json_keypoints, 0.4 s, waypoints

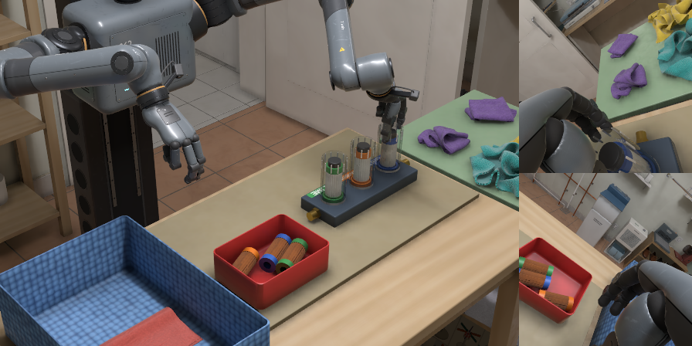R 537 -206 1078, 0 0 -100, 100 0 0, 48, tips 17 14 124, 26 79 125, 6 79 125, -13 40 66. L 592 349 982, 0 0 -100, 42 -91 -1, 54, tips 17 -9 124, 27 -80 125, 6 -80 125, -13 -40 67. Base. Camera 1737 -1020 1990, -64 54 -54, 65 76 -1
{"right": {"points": [536.4, -206.0, 1198.5, 502.8, -206.1, 1078.3, 571.2, -206.2, 1078.6], "thumb": [17.0, 14.0, 123.8], "index": [26.5, 78.9, 124.9], "middle": [5.6, 78.9, 124.6], "ring": [-13.1, 39.8, 66.2]}, "left": {"points": [592.1, 349.0, 1102.0, 607.2, 315.8, 981.8, 575.9, 382.9, 982.1], "thumb": [16.7, -9.3, 123.7], "index": [26.6, -80.0, 125.0], "middle": [5.6, -79.7, 124.7], "ring": [-13.1, -40.5, 66.5]}, "base": [0.0, 0.0, 0.000]}

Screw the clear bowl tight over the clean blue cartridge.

{"right": {"points": [536.6, -205.9, 1198.1, 503.0, -206.0, 1078.0, 571.2, -206.1, 1078.3], "thumb": [17.0, 13.7, 124.1], "index": [26.2, 78.9, 124.9], "middle": [5.6, 79.3, 124.6], "ring": [-13.3, 40.0, 65.7]}, "left": {"points": [592.9, 349.1, 1101.3, 594.9, 321.0, 981.4, 590.2, 376.3, 981.2], "thumb": [17.7, -30.6, 120.7], "index": [25.5, -70.2, 123.1], "middle": [5.6, -69.0, 122.2], "ring": [-13.1, -40.4, 63.5]}}
